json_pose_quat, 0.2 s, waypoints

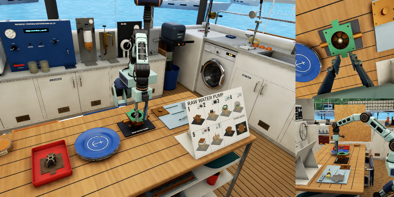R 606 -242 111, 1 0 -100, 0 100 0, 36. Base. Camera 1389 -648 745, -75 43 -50, 47 88 5
{"arm": {"position": [0.606, -0.242, 0.111], "rotation": [0.005, -0.002, 1.000, 0.000], "gripper": 0.036}, "base": [0.000, 0.000, 0.000]}

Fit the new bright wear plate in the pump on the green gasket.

{"arm": {"position": [0.603, -0.225, 0.135], "rotation": [0.001, -0.001, 1.000, 0.000]}}
